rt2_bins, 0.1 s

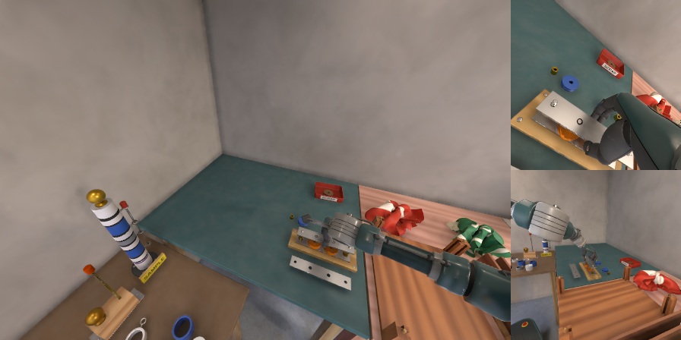R 528 -281 855, -1 1 -100, 91 -41 -2, 36, tips 15 21 124, 23 72 125, 5 72 125, -11 42 56, -22 42 51. Base. Camera 141 -6 1453, 82 -1 -57, -2 -100 0

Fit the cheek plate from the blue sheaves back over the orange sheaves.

0 128 128 121 128 128 128 200 128 128 128 128 128 128 128 128 128 128 128 128 128 128 128 128 128 128
